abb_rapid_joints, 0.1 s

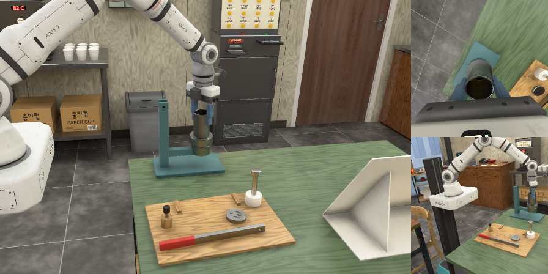R joints -25 49 82 0 49 169, 634 266 981, 0 0 -100, 58 -81 0, 55. Torso joints 613. Base. Camera 355 -923 1465, 22 88 -41, 97 -23 3
MoveAbsJ [-24.9,49.0,81.7,0.0,49.4,169.4], vmax, fine, tool0;
g_MoveTo 55.0;
Set_torso [612.6];
Set_base [0.0,0.0,0.0];

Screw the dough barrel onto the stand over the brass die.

MoveAbsJ [-24.9,48.7,81.8,0.0,49.5,169.4], vmax, fine, tool0;
g_MoveTo 45.3;
